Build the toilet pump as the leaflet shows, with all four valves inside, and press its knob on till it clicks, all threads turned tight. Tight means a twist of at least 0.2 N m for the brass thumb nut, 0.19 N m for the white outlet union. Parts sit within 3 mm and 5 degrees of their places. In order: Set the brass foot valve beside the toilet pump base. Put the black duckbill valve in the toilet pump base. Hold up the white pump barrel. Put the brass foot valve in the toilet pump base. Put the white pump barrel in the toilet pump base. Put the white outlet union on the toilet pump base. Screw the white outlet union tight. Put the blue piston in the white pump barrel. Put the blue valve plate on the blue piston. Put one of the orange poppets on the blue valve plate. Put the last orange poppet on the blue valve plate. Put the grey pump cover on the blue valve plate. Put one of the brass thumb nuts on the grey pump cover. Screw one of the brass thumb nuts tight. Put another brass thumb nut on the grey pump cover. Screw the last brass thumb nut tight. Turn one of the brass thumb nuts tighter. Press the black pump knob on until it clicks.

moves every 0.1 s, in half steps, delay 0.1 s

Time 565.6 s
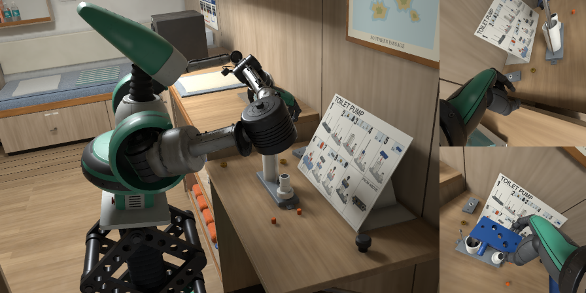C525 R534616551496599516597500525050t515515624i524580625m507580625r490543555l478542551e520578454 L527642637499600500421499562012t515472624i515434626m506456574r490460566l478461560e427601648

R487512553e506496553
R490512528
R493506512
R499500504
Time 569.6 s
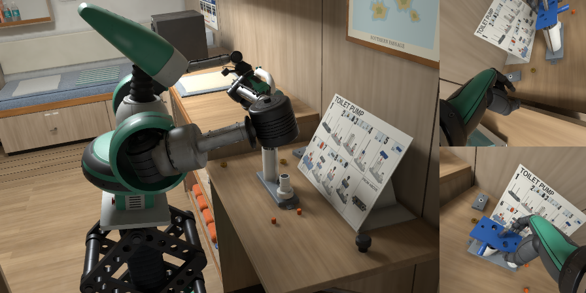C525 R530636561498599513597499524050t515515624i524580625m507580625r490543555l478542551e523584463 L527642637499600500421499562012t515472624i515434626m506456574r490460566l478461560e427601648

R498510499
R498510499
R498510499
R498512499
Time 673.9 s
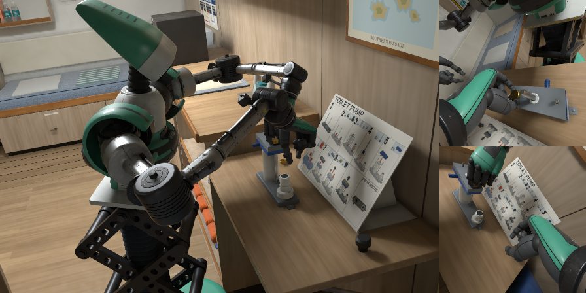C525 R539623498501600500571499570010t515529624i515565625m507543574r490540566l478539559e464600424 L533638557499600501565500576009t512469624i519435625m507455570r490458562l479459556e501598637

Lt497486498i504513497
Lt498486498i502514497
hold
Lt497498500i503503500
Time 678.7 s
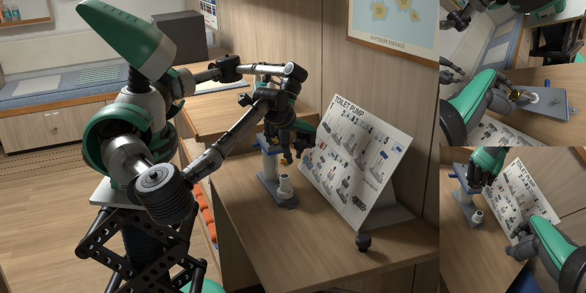C525 R539623498501600500571499570010t515529624i515565625m507543574r490540566l478539559e464600424 L533639557499600501565500576016t515474624i516431625m507455570r490458562l479459556e501598637

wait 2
Lm500501502r500500501
Li499500500m500501504r500500502l500501503
Ll500502503
Lt500506500i499496500r500500502
L500500500500502500500t500508500i500494500r500501501l500500501
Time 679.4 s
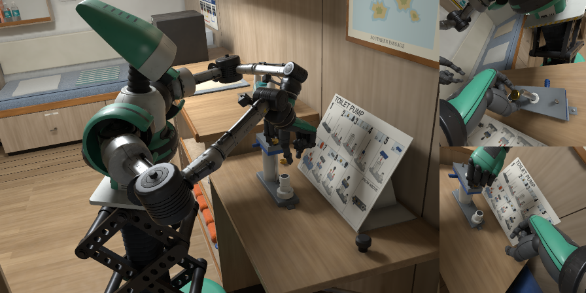C525 R539623498501600500571499570010t515529624i515565625m507543574r490540566l478539559e464600424 L533639557499600501565500576016t515475624i515431625m507456573r490458564l479461558e501598637

Lr500501501l500500501
Li500497500r500501501
hold
L498498500
L498492500
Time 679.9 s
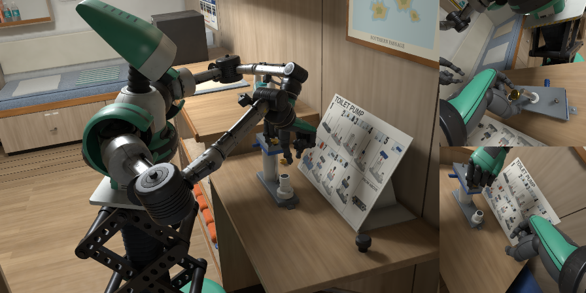C525 R539623498501600500571499570010t515529624i515565625m507543574r490540566l478539559e464600424 L533639557499600501566500575027t515482624i515425625m507456574r490460566l478461560e501598637

L500474500
L502460500500496500500
L504456502500486500500
L508460506500476500500
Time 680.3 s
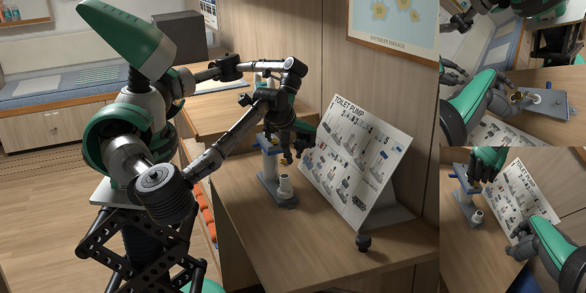C525 R539623498501600500571499570010t515529624i515565625m507543574r490540566l478539559e464600424 L533633557499600500564500577027t515482624i515425625m507456574r490460566l478461560e501596637

L513468513500468500500
L517480519500462500500
L521492523500460500500e477490531
L523500527500460500500
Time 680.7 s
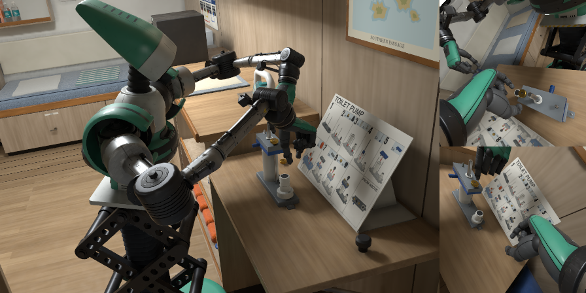C525 R539623498501600500571499570010t515529624i515565625m507543574r490540566l478539559e464600424 L536628559499600500545500589027t515482624i515425625m507456574r490460566l478461560e498594640

L521508529500458500500
L519516531500458498500
L516524535500460498500
L516528537500460500500
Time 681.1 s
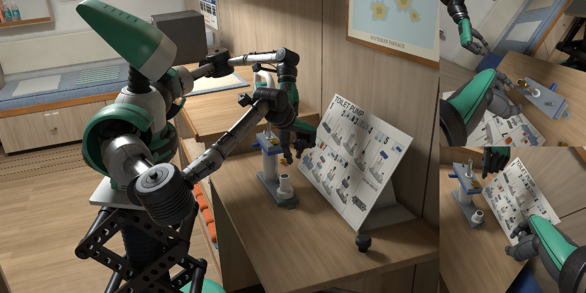C525 R539623498501600500571499570010t515529624i515565625m507543574r490540566l478539559e464600424 L540630565499600500518500598027t515482624i515425625m507456574r490460566l478461560e493594647

L514536539500460500500
L512540541500458500500
L510546543500458500500
L508548542500460498500
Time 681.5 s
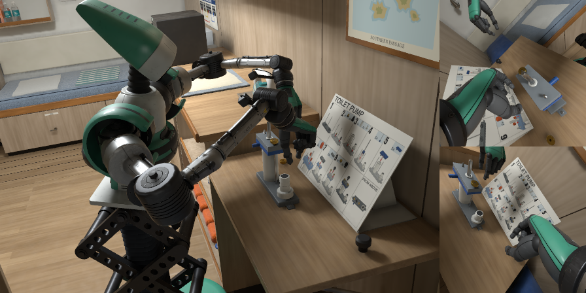C525 R539623498501600500571499570010t515529624i515565625m507543574r490540566l478539559e464600424 L543637573499600500489500599027t515482624i515425625m507456574r490460566l478461560e485597654

L506554542500460498500e457506530
L506556544500460500500
L504558546500458500500
L502562546502458500500
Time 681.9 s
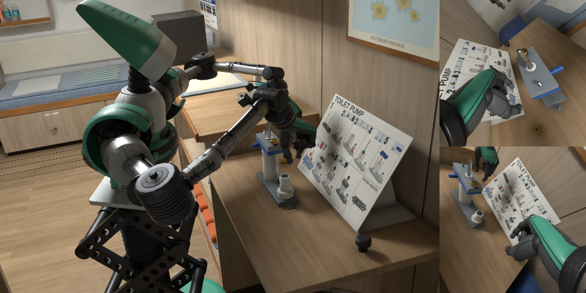C525 R539623498501600500571499570010t515529624i515565625m507543574r490540566l478539559e464600424 L545650583499600500459500591027t515482624i515425625m507456574r490460566l478461560e474599662

L500564546502460500500
L500564546500460498500
L500566546500460498500
L498564546500458500500
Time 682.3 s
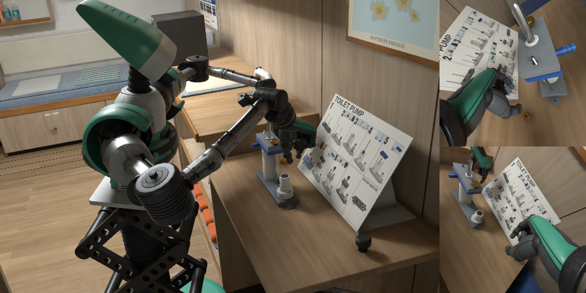C525 R539623498501600500571499570010t515529624i515565625m507543574r490540566l478539559e465600424 L545663592500600500435500576027t515482624i515425625m507456574r490460566l478461560e467602666

L498560544502458500500
L498554538502460500500
L499544530500464500500
L499530522500468500500
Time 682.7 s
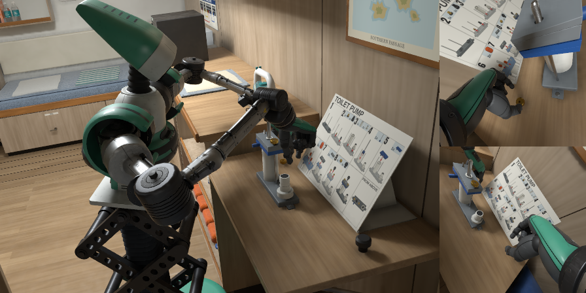C525 R539623498501600500571499570010t515529624i515565625m507543574r490540566l478539559e465600424 L544674600499600500417500555027t515482624i515425625m507456574r490460566l478461560e462604667

L497516514500476498500
L498504506502486498500
L500500502502492500500
hold
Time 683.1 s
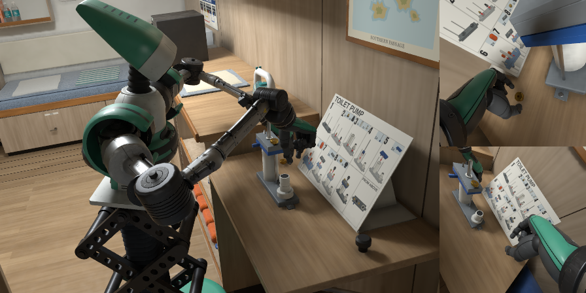C525 R539623498501600500571499570010t515529624i515565625m507543574r490540566l478539559e465600424 L544676602500600500411500545027t515482624i515425625m507456574r490460566l478461560e461604667

hold
hold
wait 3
L498510498t500497500i500503500
L498520498498500500500t500496500i500504500
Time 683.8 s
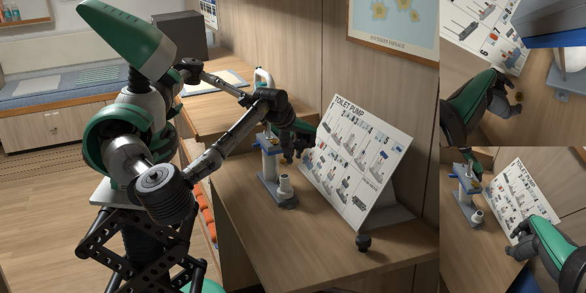C525 R539623498501600500571499570010t515529624i515565625m507543574r490540566l478539559e465600424 L544676602500600501410500544027t515482624i515425625m507456574r490460566l478461560e462604667

L498526500t500498500i500502500
L500520502t500497500i500503500
L500512500t500500501i500499500
L500504500500500498500
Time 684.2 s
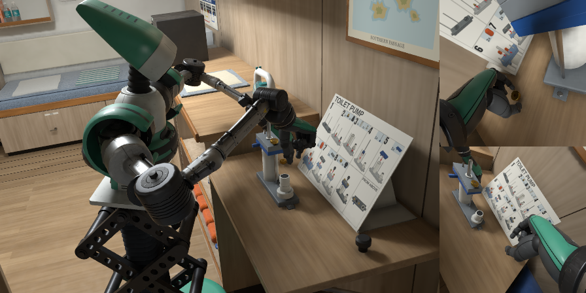C525 R539623498501600500571499570010t515529624i515565625m507543574r490540566l478539559e465600424 L544681602500600500410500544022t515479624i515428625m507456574r490460566l478461560e462605667

Li500499500
hold
hold
Lt500493499i500505500
Lt500487499i500511500
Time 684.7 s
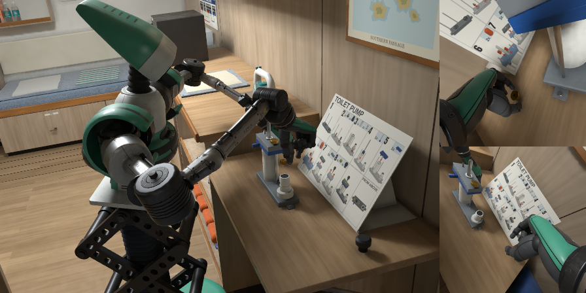C525 R539623498501600500571499570010t515529624i515565625m507543574r490540566l478539559e465600424 L544681602500600500410500544023t515479625i515427625m507456574r490460566l478461560e462605667

Lt500487500i500512500
Lt500498499i500502499
Lt500495498i501505498m500500499r500500499l501500499
Lt501489496i502511496m500500497r500500497l501500497
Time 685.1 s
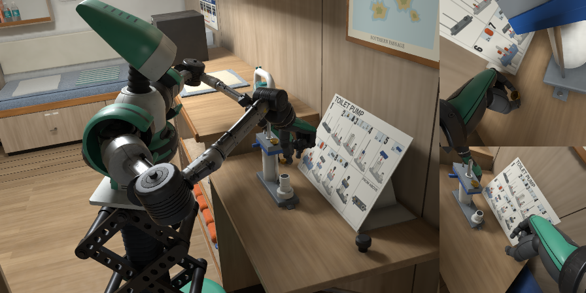C525 R539623498501600500571499570010t515529624i515565625m507543574r490540566l478539559e465600424 L544681602500600500410500544012t515472624i515434625m507456574r490460565l479461559e462605667

Lt501487496i502512496
Lt501487497i501513497m500500497r500500497
Lm500500497r500500497l501500497
Lm500500497
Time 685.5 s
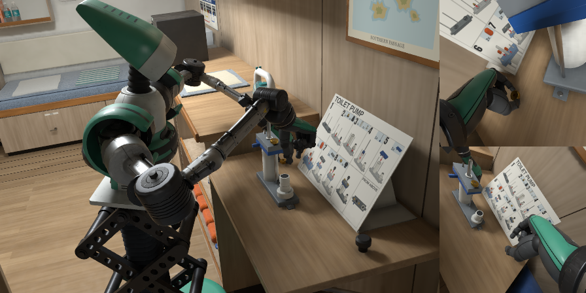C525 R539623498501600500571499570010t515529624i515565625m507543574r490540566l478539559e465600424 L544681602500600500410500544009t515470624i515435625m507456570r490460562l479461556e462605667

Li502512496m500500497r500500497
Lm500500497r499500497l500500498
hold
L500496500t502487496m500500497r500499498l500499498
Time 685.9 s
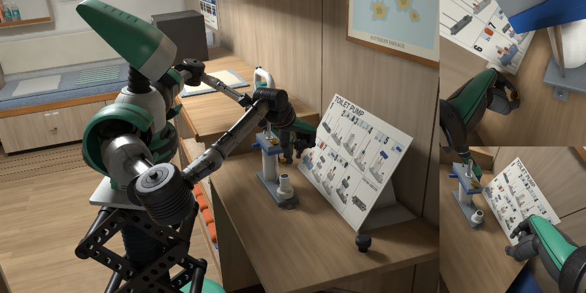C525 R539623498501600500571499570010t515529624i515565625m507543574r490540566l478539559e465600424 L544681602500600500410500544010t515470624i515436625m507456566r490460558l479461553e462605667

L500484500
L500468498500496500500
L496450494500488500500m500499498r499499499l500499499
L493436488500478500500
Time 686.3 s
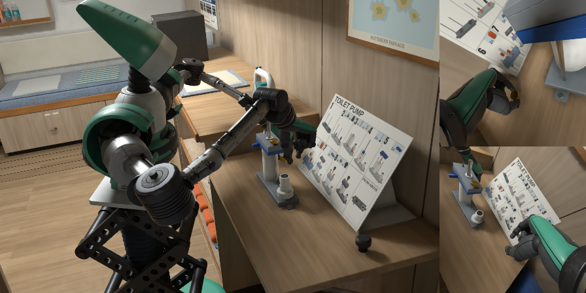C525 R539623498501600500571499570010t515529624i515565625m507543574r490540566l478539559e465600424 L544675601500600500409501541009t515470624i515435625m507456564r490459557l479460552e461604667

L489416483500470500500
L485402483500466500500r500499499l500499499
L483396487502462502500
L480398491502462502500
